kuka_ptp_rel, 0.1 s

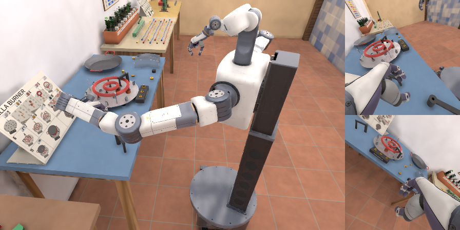R joints 97 99 -78 121 97 -69 3, 420 -410 219, 0 0 -100, 94 34 0, 34, tips 15 22 124, 24 71 125, 6 71 125, -10 40 66, -22 40 60. L joints 77 41 -66 46 116 -96 -54, 604 312 115, -38 -16 -91, -37 93 0, 36, tips 15 -21 124, 24 -72 126, 6 -72 125, -10 -40 66, -21 -39 60. Torso joints 620. Base. Camera -90 903 819, 36 -69 -63, -89 -46 -1

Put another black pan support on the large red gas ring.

R: GRIP(34.4)
L: PTP_REL {A1 0.27, A2 -0.71, A3 0.20, A4 0.29, A5 -1.10, A6 0.53, A7 -3.16}
